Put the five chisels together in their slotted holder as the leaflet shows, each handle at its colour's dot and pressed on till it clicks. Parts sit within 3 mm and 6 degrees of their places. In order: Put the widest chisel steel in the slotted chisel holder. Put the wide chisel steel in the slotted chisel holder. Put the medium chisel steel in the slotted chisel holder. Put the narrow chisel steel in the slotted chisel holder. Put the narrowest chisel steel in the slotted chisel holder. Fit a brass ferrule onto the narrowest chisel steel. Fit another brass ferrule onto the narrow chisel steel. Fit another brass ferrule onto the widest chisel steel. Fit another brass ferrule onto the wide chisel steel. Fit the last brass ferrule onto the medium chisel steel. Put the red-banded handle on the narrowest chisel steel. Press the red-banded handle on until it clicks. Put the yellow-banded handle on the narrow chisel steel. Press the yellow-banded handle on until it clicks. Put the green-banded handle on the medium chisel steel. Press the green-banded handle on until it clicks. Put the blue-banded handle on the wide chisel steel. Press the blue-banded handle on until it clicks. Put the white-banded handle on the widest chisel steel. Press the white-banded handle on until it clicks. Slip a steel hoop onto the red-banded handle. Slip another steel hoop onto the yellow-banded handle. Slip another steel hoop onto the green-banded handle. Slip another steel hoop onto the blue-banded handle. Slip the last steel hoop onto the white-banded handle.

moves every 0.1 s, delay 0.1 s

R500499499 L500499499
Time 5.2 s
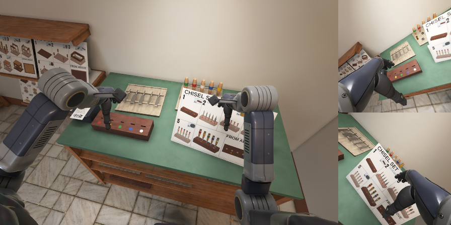C550 R555621352500600500505500600096t515488623i521606624m504606625r487607622l472604602e559624272 L452604343500600500495500400096t515512623i521394624m504394625r487393622l472396602e396598281

Re506499501
Re515498500
Re520497500
Re522496500
Re523495500
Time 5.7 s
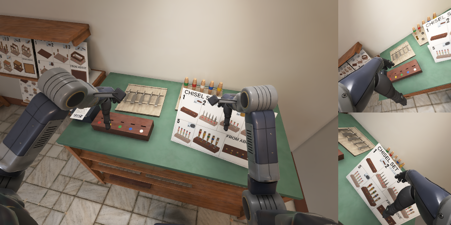C550 R555621352500600500505500600096t515488623i521606624m504606625r487607622l472604602e565623272 L452604343500600500495500400096t515512623i521394624m504394625r487393622l472396602e396598281

Re524494500
Re524493501
Re525492501
Re526490501
Re526488501
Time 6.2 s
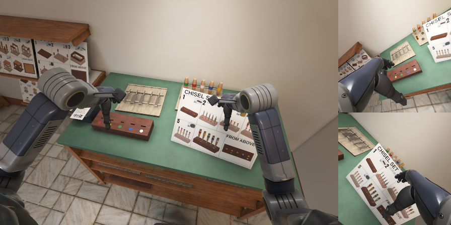C550 R555621352500600500505500600096t515488623i521606624m504606625r487607622l472604602e578620272 L452604343500600500495500400096t515512623i521394624m504394625r487393622l472396602e396598281

Re527486501
Re528484502
Re521487502
hold
hold
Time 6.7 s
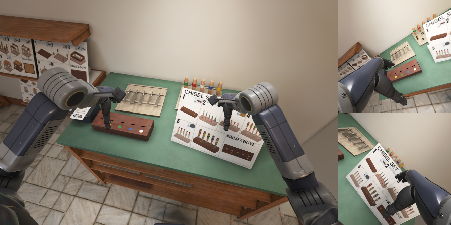C550 R555621352500600500505500600096t515488623i521606624m504606625r487607622l472604602e591612272 L451604343500600500495500400096t515512623i521394624m504394625r487393622l472396602e396597281

R500500499
Lm500503500
Li498500500m500520498r500513502l500503502
Li496500500m500547483r501546492l502524507
Li495500500m502555459r502561468l506556494
Lm502538455r502548450l507560465
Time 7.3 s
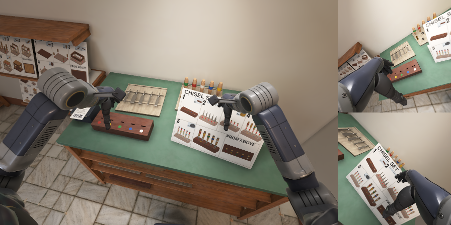C550 R555621352500600500505500600096t515488623i521606624m504606625r487607622l472604602e591612272 L452604343500600500495500400084t515512623i518395624m504431615r488427619l473413609e396597281

Li498500500m502514469r502520459l504536454
Ll501507468
Lm500500496l500499487
Lr500499495l501499495
hold
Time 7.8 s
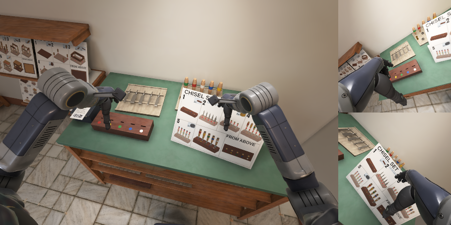C550 R555621352500600500505500600096t515488623i521606624m504606625r487607622l472604602e591612272 L452604343500600500495500400072t515512623i515395624m506456575r490461570l478461562e396597281

Ri501500500r500487501l500497502
Ri502500500m501500500r500460494l502476507
Ri502500500m502500500r502440468l506444494 Lr500500499
Rm502500500r503451451l507440465
Rr503477455l504464454
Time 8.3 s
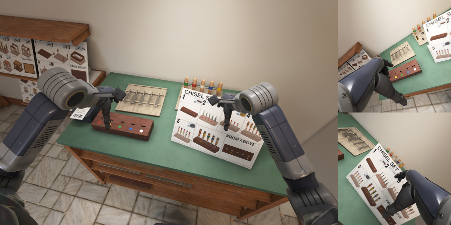C550 R555621352500600500505500600096t515488623i523605624m505606625r488551602l476559604e591612272 L452604343500600500495500400072t515512623i515394624m506456574r490460567l479461560e396597281

Rl501493468
Rr500500492l500501487
Rr500501497l501501495
B501502501
Rr500500499 B505507505
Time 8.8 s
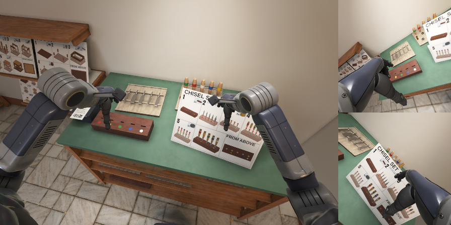C549 R555621352500600500505500600096t515488623i523606624m506606625r490540567l479539561e591612272 L452604343500600500495500400072t515512623i515394624m506456574r490460566l479461560e396597281

L500500499 B510514510
B514521514
B518527518
B522533522
B526539526
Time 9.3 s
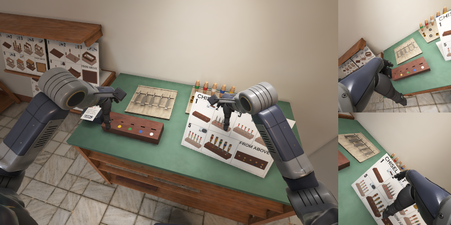C549 R554621353500600500505500600096t515488623i523606624m506606625r490540566l479539560e593612270 L451604344500600500495500400072t515512623i515394624m506456574r490460566l479461560e398597281

B528544529
B531548532
B533551535
B535554537
B536557538
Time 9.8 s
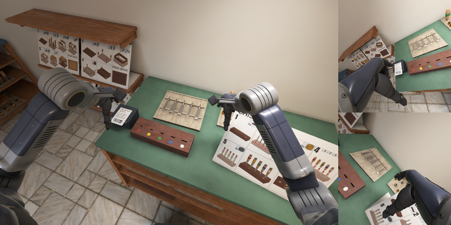C549 R555621352500600500505500600096t515488623i523606624m506606625r490540566l479539560e594612269 L452604343500600500495500400072t515512623i515394624m506456574r490460566l479461560e399597280

B537558539
B538559540
B538559539
R500499498 B537558538
B536556538
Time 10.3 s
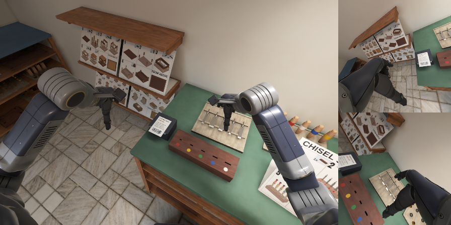C550 R555621352500600500505500600096t515488623i523606624m506606625r490540566l479539560e595612268 L452604343500600500495500400072t515512623i515394624m506456574r490460566l479461560e400597280

B534553536
B532550534
B530546531
B528542528
B524536525
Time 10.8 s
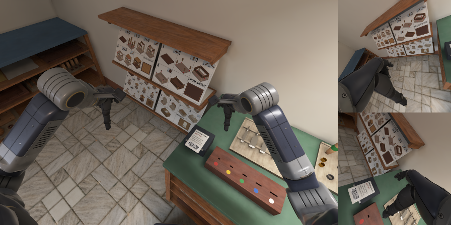C550 R555621352500600500505500600096t515488623i523606624m506606625r490540566l479539560e595612269 L452604343500600500495500400072t515512623i515394624m506456574r490460566l479461560e400597280

B520531521
B516525517
B513519513
B508512508
B504505503
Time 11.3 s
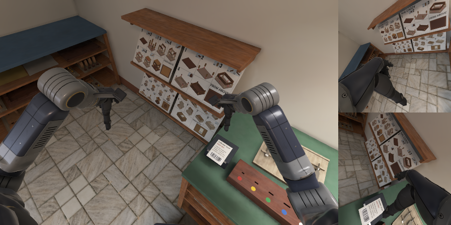C550 R555621352500600500505500600096t515488623i523606624m506606625r490540566l479539560e593612270 L452604343501600500495500400072t515512623i515394624m506456574r490460566l479461560e398597280

hold
hold
hold
hold
hold
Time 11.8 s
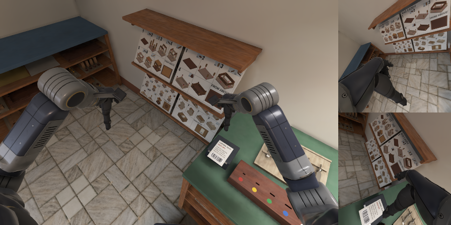C549 R555621352500600500505500600096t515488623i523606624m506606625r490540566l479539560e591612272 L452604343500600500495500400072t515512623i515394624m506456574r490460566l479461560e396597281

R499501499 L499501499
R500505499e500505501 L500504499e500505501
R501511498e500512501 L501511498e500512501
R501517498e500518501 L501518498e500518501
R501523499e499522499 L500523499e501523499
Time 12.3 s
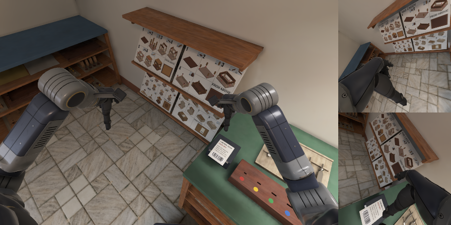C549 R555621352500600500505500600096t515488623i523606624m506606625r490540566l479539560e591611272 L452605343500600500495500400072t515512623i515394624m506456574r490460566l479461560e396597281

R500526500e499523498 L500526500e501525498
R499524499e499522499 L500524499e501523498
R500519498e500520501 L500519499e500520500
R500519499e500520501 L500519499e500520501
R500520499e500520501 L500520499e500520501
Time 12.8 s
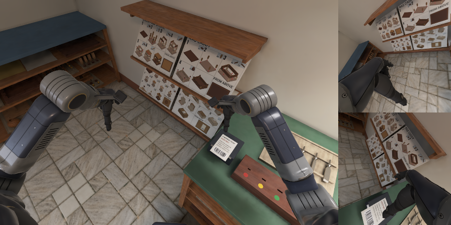C550 R555622352500600500505500600096t515488623i523606624m506606625r490540566l479539560e591612271 L452606343500600500495500400072t515512623i515394624m506456574r490460566l479461560e397598280

R500520499e500520501 L500519499e500520501
R501519499e500520501 L500519499e500520501
R501520499e500520501 L501520498e500520501
R500520499e500520501 L501520498e500521501
R500518499e501519502 L500518499e500519502
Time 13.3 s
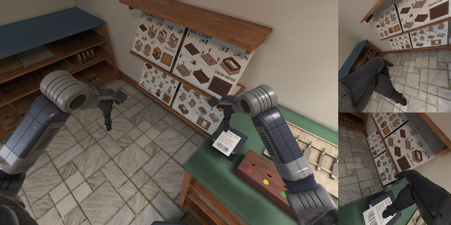C550 R555623352500600500505500600096t515488623i523606624m506606625r490540566l479539560e591612271 L452606343500600500495500400072t515512623i515394624m506456574r490460566l479461560e396597280

R500513499e502517505 L500513499e500516505
R500507499e501510504 L500507499e500509504
hold
hold
hold
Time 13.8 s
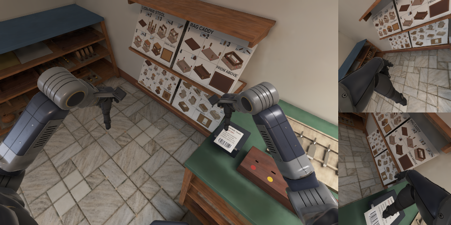C550 R555621352500600500505500600096t515488623i523606624m506606625r490540566l479539560e591612272 L452604343500600500495500400072t515512623i515394624m506456574r490460566l479461560e396597281

L500500499
R500500499t500501500i500498501m500499500
R504499499500503500500t500509501i500488501m500491500
R511498499501508500500t500512501i500486501m500488500
R521500498501514500500t500514501i501489500m500488500
R530503498501520500500t500510501i501490500m500488500
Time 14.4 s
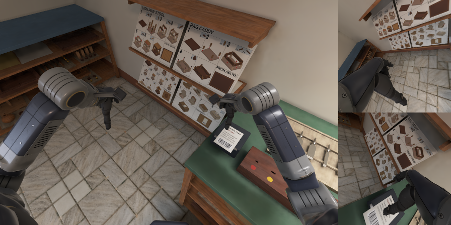C550 R557621352500600500511500599086t515496624i523594626m506598625r490540566l479539560e591613272 L452604343500600500495500400072t515512623i515394624m506456574r490460566l479461560e396597281

R534504498501523499500t500507500i500489500m500488500
R536505498501525499500t500506500i500489500m500488500
R536506498502525500500t500508500i500490500m500488500e501502495
R535507498501525500500t500510500i500495500m500495500
R535507498501525499500t500504500i500499500
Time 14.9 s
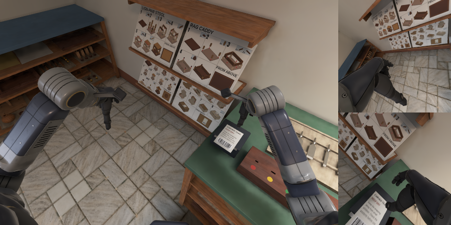C550 R575623351501600502552498586054t515509625i524578626m506579625r490540566l479539560e591615268 L452604343500600500495500400072t515512623i515394624m506456574r490460566l479461560e396597281

R535507498501525499500t500507499i499494499m500495499r500500499l500500499
R535507498501525500500t500502500i500499500m500497500r499500500
R535507497500524500500t500506499i500496499m500497499
R535507497500524500500t501517497i500493499m500493498r500500498l500500498e503495506
R534507497501525500500t500501500i500502500m500501500r501500500l500500501e504494507
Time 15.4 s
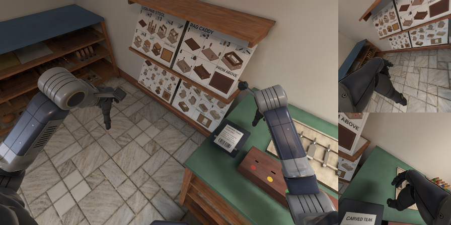C549 R595627350502600503585497552041t515518624i524573625m506574625r490540566l479539559e590615269 L452604343500600500495500400072t515512623i515394624m506456574r490460566l479461560e396597281

R534508497501525500500r500500501l500500501e503493509
R534508496500525500500
R534507495500525500500
R533507495500525500500
R533508495500524500500
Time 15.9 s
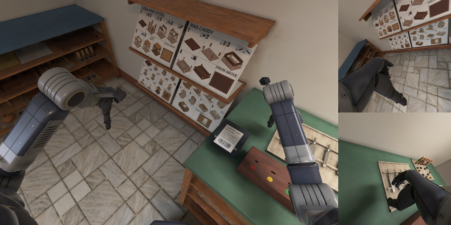C550 R614632349502600502600497507040t515520624i524575625m506575625r490540566l478539560e592612273 L452604343500600500495500400072t515512623i515394624m506456574r490460566l479461560e396597281

R533508494499524500500
R532508493499525500500
R532508491500525500500
R530508489500524500500
R528508486499523500500
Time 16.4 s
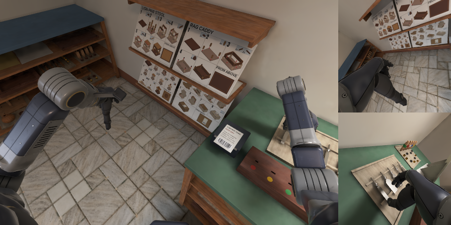C550 R632637345502600500592498460041t515519624i524575625m506575625r490540566l478539560e593605281 L452604343500600500495500400072t515512623i515394624m506456574r490460566l479461560e396597281

R521507486499519499500
R512504487499514499500
R505502491500508500500
R501500496500503500500
hold
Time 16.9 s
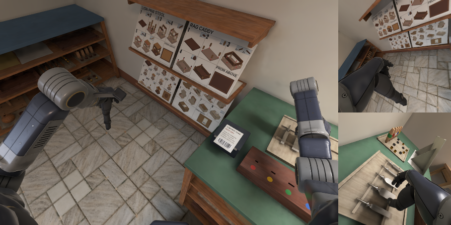C550 R642640339502600498575497434041t515519624i524575625m506575625r490540566l478539560e594600284 L452604343500600500495500400072t515512623i515394624m506456574r490460566l479461560e396597281

hold
hold
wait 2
R499499498
hold
R500499498
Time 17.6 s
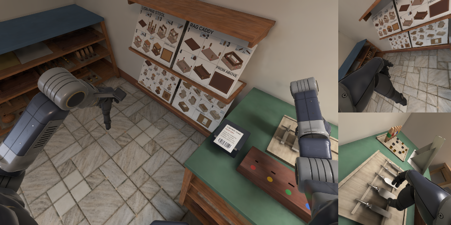C550 R642640339502600498574497433041t515519624i524575625m506575625r490540566l478539560e594600284 L452604343500600500495500400072t515512623i515394624m506456574r490460566l479461560e396597281

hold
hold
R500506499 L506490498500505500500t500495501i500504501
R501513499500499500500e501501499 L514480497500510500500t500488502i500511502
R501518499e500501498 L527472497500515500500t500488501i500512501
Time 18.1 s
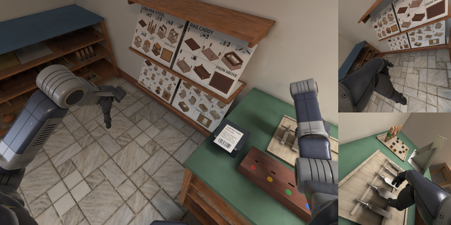C549 R642642339502600498575497434041t515519624i524575625m506575625r490540566l478539560e594601284 L454601343500600500490500401067t515509624i515398625m506456574r490460566l479461560e396596282

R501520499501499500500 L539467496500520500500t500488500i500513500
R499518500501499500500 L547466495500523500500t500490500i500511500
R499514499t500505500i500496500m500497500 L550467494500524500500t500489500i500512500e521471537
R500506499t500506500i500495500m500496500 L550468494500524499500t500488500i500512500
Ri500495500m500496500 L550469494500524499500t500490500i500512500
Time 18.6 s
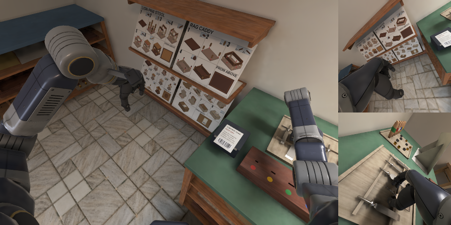C550 R642651338502600498576497435036t515522624i524573625m506573625r490540566l478539560e593602283 L477584340499600500451499413038t515490625i515418626m506456574r490460566l479461560e404582300

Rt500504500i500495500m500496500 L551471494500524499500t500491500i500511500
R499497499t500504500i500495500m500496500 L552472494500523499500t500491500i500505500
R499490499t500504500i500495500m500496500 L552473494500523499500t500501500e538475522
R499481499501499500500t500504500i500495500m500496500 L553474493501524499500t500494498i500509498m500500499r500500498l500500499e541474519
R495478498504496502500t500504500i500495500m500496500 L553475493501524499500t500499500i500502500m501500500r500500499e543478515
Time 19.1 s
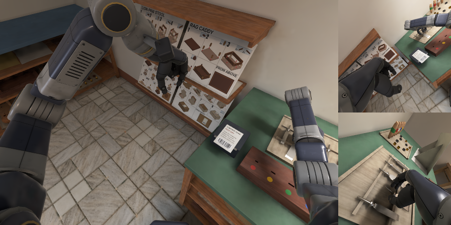C550 R642649338502600499576497435022t515528624i524565625m506567625r490540566l478539560e593602283 L506568337500600499418499443022t515480625i516429625m506456574r490460566l479461560e423568315

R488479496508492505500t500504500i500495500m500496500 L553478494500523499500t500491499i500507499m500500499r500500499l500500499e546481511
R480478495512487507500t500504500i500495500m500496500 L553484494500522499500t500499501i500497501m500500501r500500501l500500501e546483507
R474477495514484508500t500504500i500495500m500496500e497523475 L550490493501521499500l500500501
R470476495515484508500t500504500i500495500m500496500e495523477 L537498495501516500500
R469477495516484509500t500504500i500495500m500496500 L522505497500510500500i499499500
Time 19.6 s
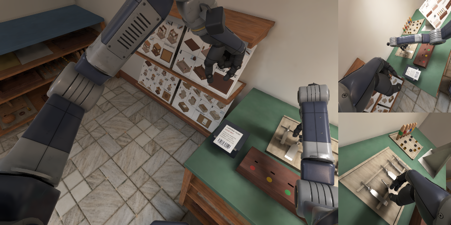C550 R632637338490598518587518454009t515534624i524557626m506560625r490540566l478539560e593610273 L535560334500600500402500482016t515475625i516432626m506457574r490460566l479461560e448557321

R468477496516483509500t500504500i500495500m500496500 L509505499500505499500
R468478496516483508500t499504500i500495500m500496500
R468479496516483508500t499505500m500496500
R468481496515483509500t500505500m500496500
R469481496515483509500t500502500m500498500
